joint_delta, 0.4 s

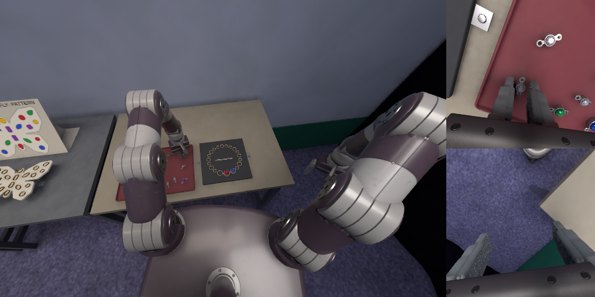R joints 37 18 25 111 0 26 -13, 326 -391 138, 0 0 -100, 43 91 0, 94. L joints 10 48 20 90 0 23 17, 468 261 21, -1 0 -100, -46 89 0, 23. Torso joints 745. Base. Camera 13 4 788, 55 4 -83, 7 -100 0

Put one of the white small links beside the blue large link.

L499502499498498502503487
